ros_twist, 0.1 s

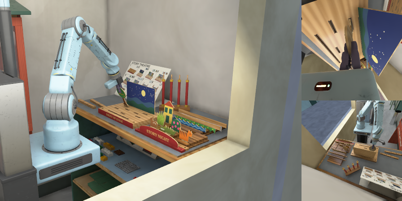R 574 277 149, 37 -1 -93, 93 -2 37, 3. Camera -467 -1150 603, 64 71 -28, 75 -67 1

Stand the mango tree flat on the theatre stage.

twist: {linear: {x: 0.048, y: -0.001, z: 0.012}, angular: {x: 0.01, y: 0.46, z: 0.00}}
gripper: {position: 0.000}
